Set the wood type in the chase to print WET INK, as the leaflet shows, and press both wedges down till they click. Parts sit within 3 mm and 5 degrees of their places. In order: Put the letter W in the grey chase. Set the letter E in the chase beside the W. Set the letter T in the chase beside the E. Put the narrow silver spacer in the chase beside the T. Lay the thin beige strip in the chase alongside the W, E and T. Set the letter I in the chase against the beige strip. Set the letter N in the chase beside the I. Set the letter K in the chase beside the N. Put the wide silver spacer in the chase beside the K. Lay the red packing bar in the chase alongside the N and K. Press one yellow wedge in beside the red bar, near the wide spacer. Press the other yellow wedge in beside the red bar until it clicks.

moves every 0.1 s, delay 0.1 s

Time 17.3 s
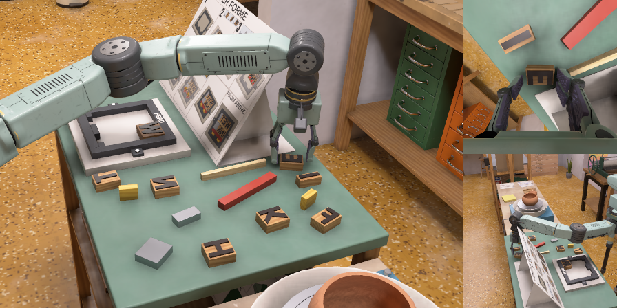C534 R541673507500599511400500505060e451627506

hold
hold
hold
hold
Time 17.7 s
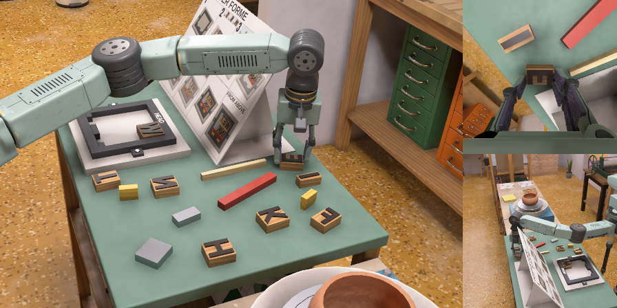C534 R541673507500599511400500505049e451627506

hold
hold
hold
R500496500
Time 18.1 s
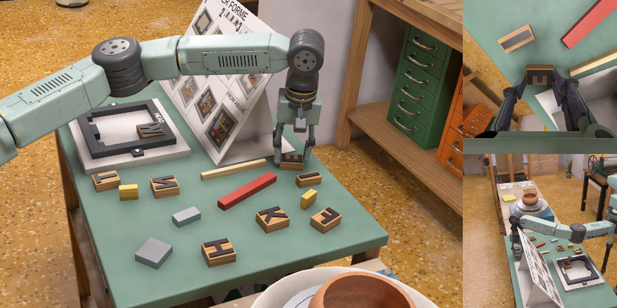C534 R541673507500599511400500505049e451627506

R500490500
R500481499
R498473498
R488468492500499500500
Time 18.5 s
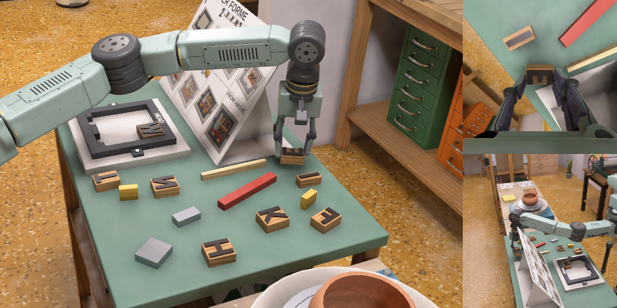C534 R541669507500599511400500505049e452624506

R476467485500497500500
R464478478500496500500
R457491473499495500500
R453499470499495501500
